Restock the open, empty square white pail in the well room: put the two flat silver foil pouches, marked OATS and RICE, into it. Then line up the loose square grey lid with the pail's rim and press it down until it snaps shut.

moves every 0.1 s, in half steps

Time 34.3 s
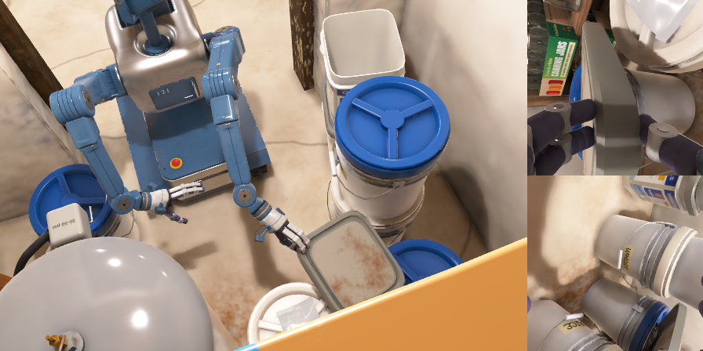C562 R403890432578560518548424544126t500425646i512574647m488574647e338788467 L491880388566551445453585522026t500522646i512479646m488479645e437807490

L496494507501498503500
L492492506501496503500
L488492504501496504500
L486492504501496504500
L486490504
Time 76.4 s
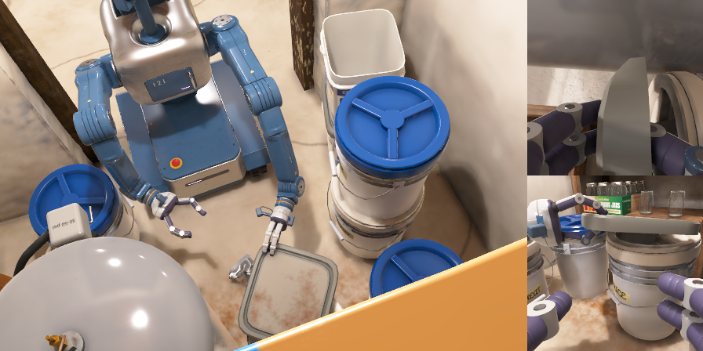C562 R407889415585520451450500414066t500458646i512540646m488540646e353797456 L467887388470499405498600500006t500512645i512487645m488490644e467819489

L497492514
L497492514502500501500
L495492513502500501500
L497492514
L497492514502502501500
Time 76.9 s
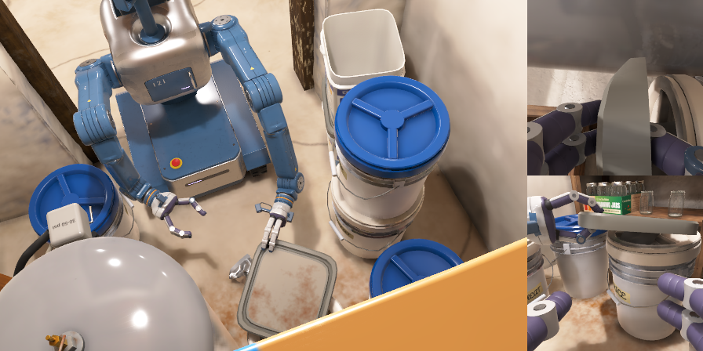C562 R407889415585520451450500414066t500458646i512540646m488540646e353797456 L467885390469500405497600501006t500512645i512487645m488490644e467816490

L497492514504502501500
L498492512
L498492512502500501500
L495492513502500501500
L495492513
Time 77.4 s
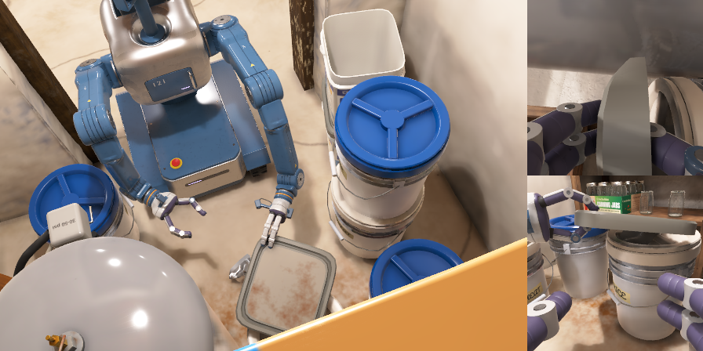C562 R407889415585520451450500414066t500458646i512540646m488540646e353797456 L466884393469502405497600503006t500512645i512487645m488490644e468813491

L497492514502500501500
L498492512
L497492514502502501500
L497492514504502501500
L497492514
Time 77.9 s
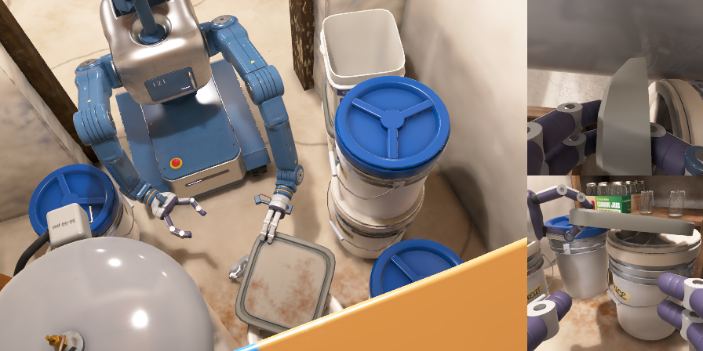C562 R407889415585520451450500414066t500458646i512540646m488540646e353797456 L466883396468503405496600504006t500512645i512487645m488490644e468810492

L496490511
L496492511502500501500
L497492514
L497490514504500501500i500524487
L497490514
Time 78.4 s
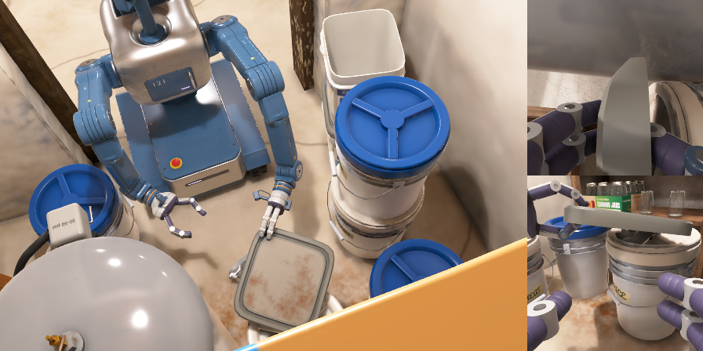C562 R407889415585520451450500414066t500458646i512540646m488540646e353797456 L465881399468505405495600506006t500512645i512487645m488490644e469806493

L498490512503502503500
L498492512
L498492512
L497492514504500501500
L497492514
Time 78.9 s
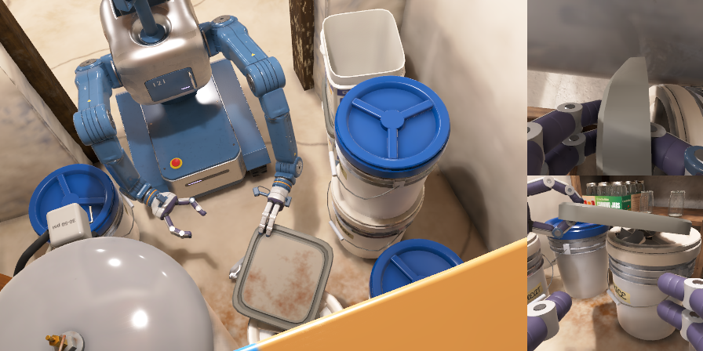C562 R407889415585520451450500414066t500458646i512540646m488540646e353797456 L465880401467505406494600508006t500512645i512487645m488490644e470804495

L497492514504500501500
L498492512
L498490512504500501500
L498490512504500501500
L500492513504500501500
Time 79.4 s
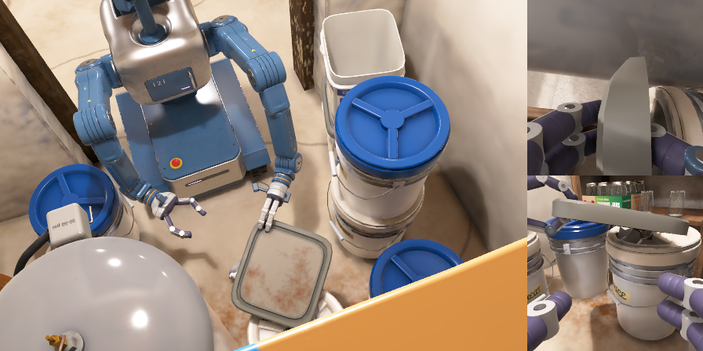C562 R407889415585520451450500414066t500458646i512540646m488540646e353797456 L464878404467507406493599510006t500512645i512487645m488490644e470801497

L499492515504500501500
L497492514504500501500
L498492512
L498492512504500501500
L498490512
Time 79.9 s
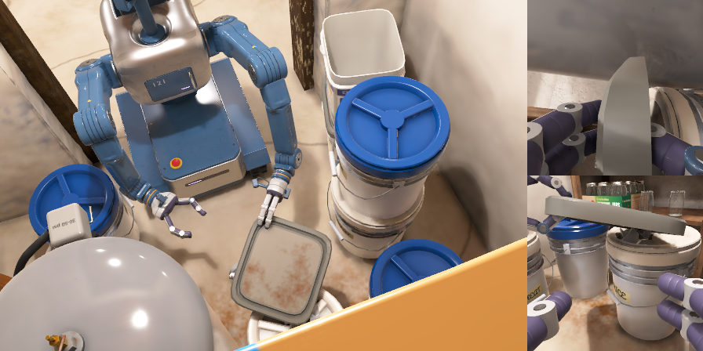C562 R407889415585520451450500414066t500458646i512540646m488540646e353797456 L464877407467509406493599512006t500512645i512487645m488490644e471798499

hold
L498498506502500501500
Lt500473485i500524488
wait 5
L499498504502500501500
L500494506504500501500
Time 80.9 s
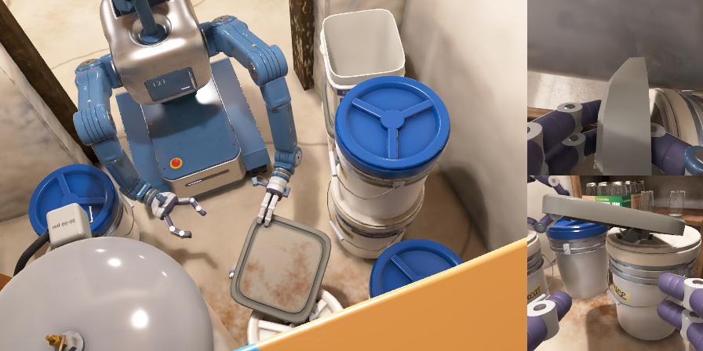C562 R407889415585520451450500414066t500458646i512540646m488540646e353797456 L464876408466510406492599513006t500512645i512487645m488490644e472797499

L500488506
L500486506506500502500
L500486506506500502500
L500486506506500502500
L500486506
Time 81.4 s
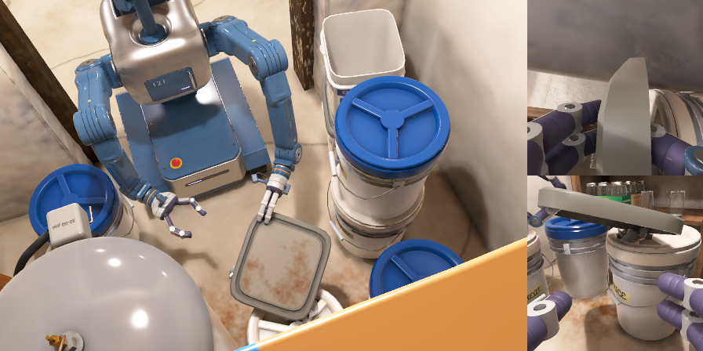C562 R407889415585520451450500414066t500458646i512540646m488540646e353797456 L464873408466513407491598517006t500512645i512487645m488490644e472794501

L500486506506500502500
L500486506
L500486506504500501500
L500486506506500502500
L500486506
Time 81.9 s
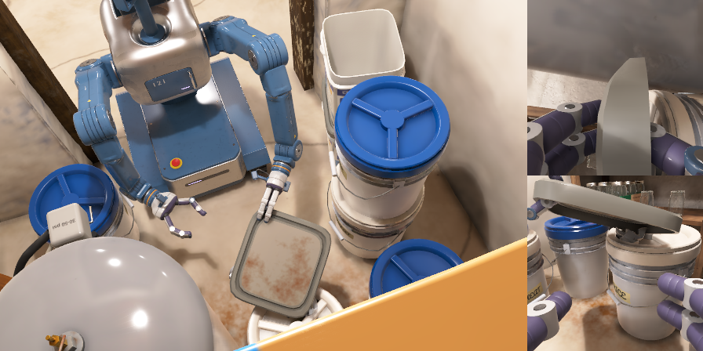C562 R407889415585520451450500414066t500458646i512540646m488540646e353797456 L464871409466516407489597520006t500512645i512487645m488490644e472790504

L499486508504500501500
L499488508506500502500
L502486507
L502486507504500501500
L500486506506500502500
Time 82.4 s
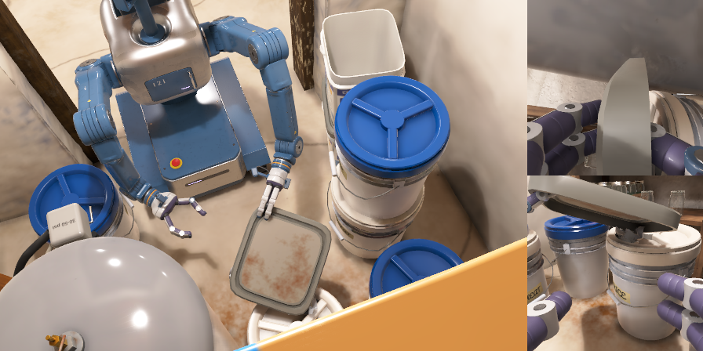C562 R407889415585520451450500414066t500458646i512540646m488540646e353797456 L465868410465518408488597523006t500512645i512487645m488490644e473787506

L499488508
L500488506506500502500
L500492506
L499494504
hold
hold
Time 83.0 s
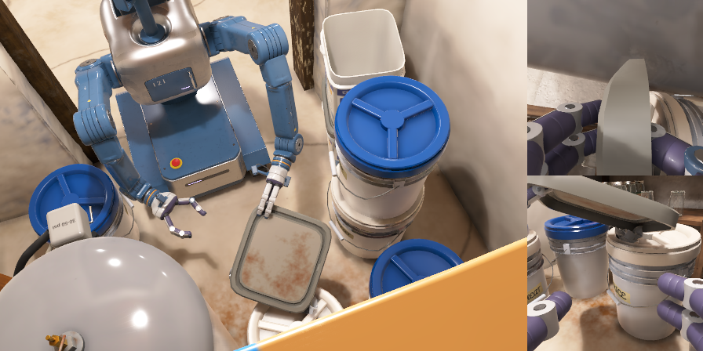C562 R407889415585520451450500414066t500458646i512540646m488540646e353797456 L465866411465519408488596525006t500512645i512487645m488490644e473785508

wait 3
L500490500499500497500
L503482499497498497500
L503478497495496496500
L503478497495496496500
L504476495493498496500
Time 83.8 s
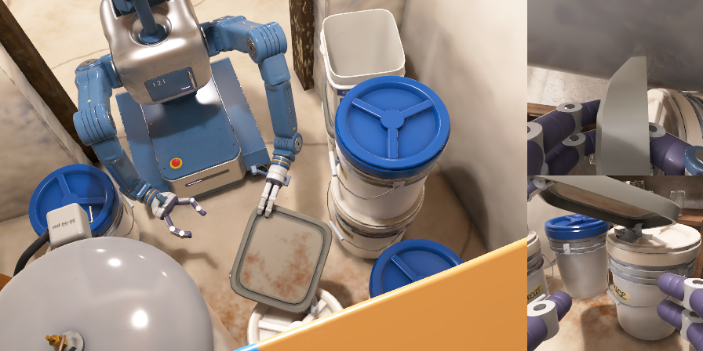C562 R407889415585520451450500414066t500458646i512540646m488540646e353797456 L465863410467518407490597522006t500512645i512487645m488490644e472784509

L503474497491498495500
L501470503489498496500
L498466506487498495500
L497464508486500493500
L496466507486500493500
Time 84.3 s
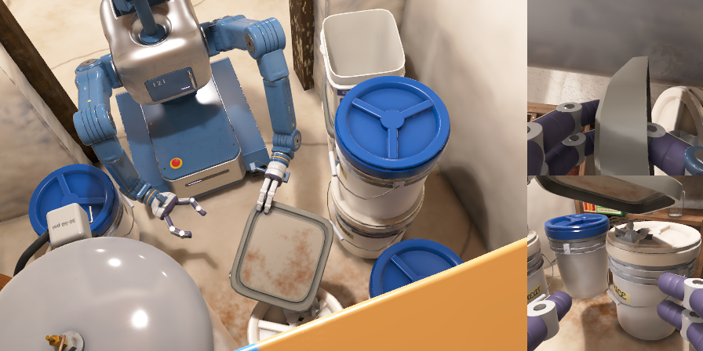C562 R407889415585520451450500414066t500458646i512540646m488540646e353797456 L465856410469510406494599513006t500512645i512487645m488490644e471781511

L498478506489500496500m500521489
L499490504
hold
hold
hold
L499496502
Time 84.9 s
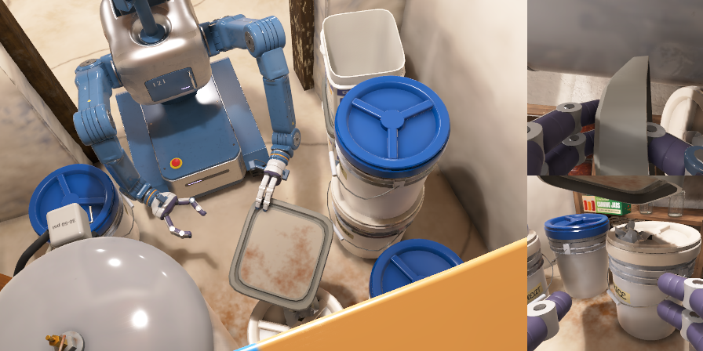C562 R407889415585520451450500414066t500458646i512540646m488540646e353797456 L465853410469507405495599509006t500512645i512487645m488490644e471781511

R499492502 L499490502
R499484502e504502493 L499484502e500506481
R499476504e504496493 L501476504e501498479
R499470502e505490491 L501470504e501492479
R499468502e504486493 L499466502e498488480
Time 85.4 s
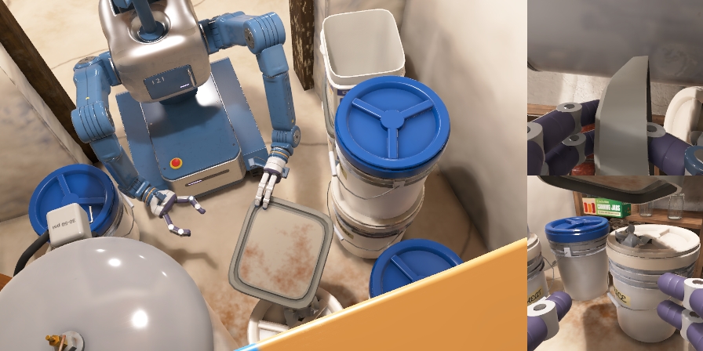C562 R407885415585520451450500414066t500458646i512540646m488540646e353792456 L465849410469507405495599509007t500512645i512487645m488490644e471776511

R499460502e504478493 L499458502e498482480
R499452504e504470495 L499450502e498476482
R499444502e503464497 L499444504e499470485
R499446502e503466497 L499446504e497472484
R499454502e504472493 L499452502e498476480
